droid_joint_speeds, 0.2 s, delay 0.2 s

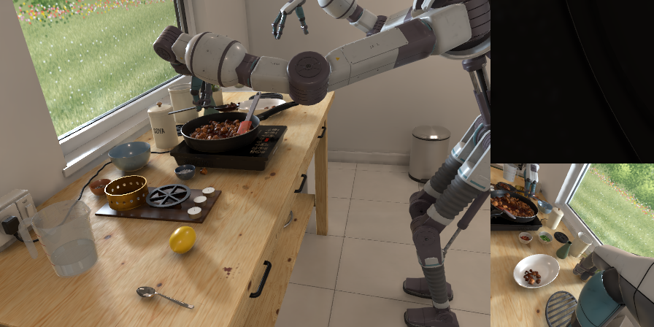R joints 73 58 -21 106 80 -92 -2, 682 -366 1214, 0 0 -100, 82 58 0, 119, tips 21 -14 152, 30 130 154, 6 130 155. L joints 92 32 -42 52 88 -101 -81, 865 310 1079, 5 4 -100, 11 99 5, 13, tips 21 -38 153, 30 -71 155, 6 -72 154. Torso joints 497. Base. Camera 260 1503 1461, 33 -84 -43, -94 -32 -10

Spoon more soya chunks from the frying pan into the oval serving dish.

[-0.01, 0.00, 0.00, -0.01, 0.00, 0.01, -0.01, 0.00, 0.000, 0.000, 0.000, 0.000, 0.000, 0.000, 0.000, 0.000, 0.000, -0.13, 0.14, 0.10, 0.29, -0.08, 0.27, 0.61, 1.00, 0.000, 0.000, 0.000, 0.000, 0.000, 0.000, 0.000, 0.000, 0.000, 0.001, 0.000, 0.000, 0.00]
